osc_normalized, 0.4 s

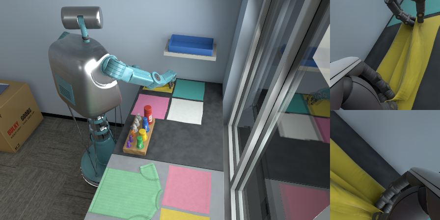R 633 -164 20, 3 1 -100, 86 51 3, 6, tips 16 33 123, 21 53 124, 5 54 124. L 512 -8 16, 0 0 -100, -100 0 0, 5, tips 16 -34 123, 21 -53 125, 4 -56 124. Base. Camera -591 -1135 1193, 56 47 -68, 66 -75 2

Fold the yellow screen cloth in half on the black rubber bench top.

[-0.019, -0.013, -0.001, 0.000, 0.000, 0.000, 0.35, -0.002, -0.017, 0.000, -0.004, 0.024, -0.002, -0.007, 0.026, 0.001, -0.062, 0.011, 0.003, 0.000, 0.000, 0.000, 0.26, -0.001, 0.019, 0.001, -0.002, -0.055, -0.008, -0.001, -0.027, -0.005, 0.000, 0.000, 0.000]
